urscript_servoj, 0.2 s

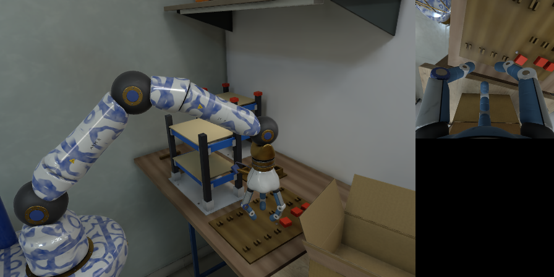R joints 16 41 -8 79 6 60 -13, 574 -193 115, 0 0 -100, 98 -20 0, 43, tips 0 -29 146, 25 15 146, -26 15 147. Torso joints 574. Base. Camera 107 -706 649, 47 79 -40, 84 -53 -7
servoj([0.2770, 0.7220, -0.1317, 1.3749, 0.1000, 1.0494, -0.2258])
rq_move(179)
set_thumb([0.000, -0.029, 0.146])
set_index([0.025, 0.015, 0.146])
set_middle([-0.026, 0.015, 0.147])
set_torso([0.574])
set_base([0.000, 0.000, 0.0000])

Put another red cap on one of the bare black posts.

rq_move(178)
set_base([0.028, 0.010, 0.0000])
